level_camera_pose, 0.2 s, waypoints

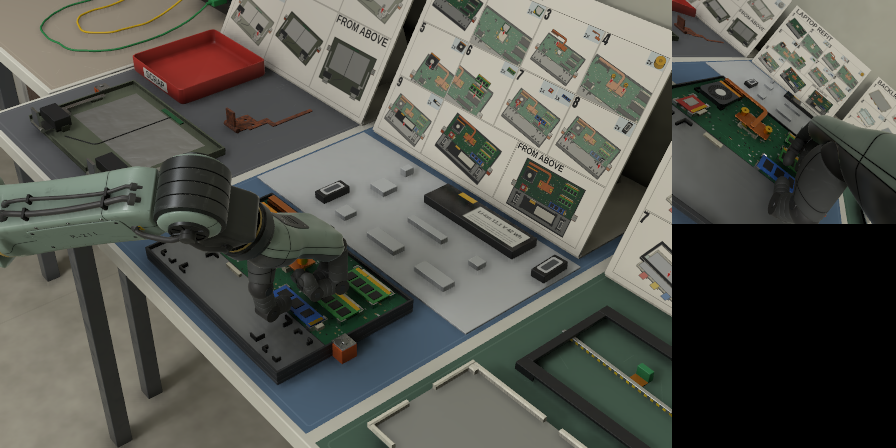R -62 769 914, 5 100 3, 77 -5 64, 10, tips 22 35 129, 24 75 131, 8 53 89, -13 48 80. Base. Camera 790, -2 58 81, 100 3 0
R485692479505600503577495564010t500500500i500500500m500500500r500500500 B500500500

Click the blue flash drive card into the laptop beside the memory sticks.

R485692479505600503577495564005t500503500i501496500
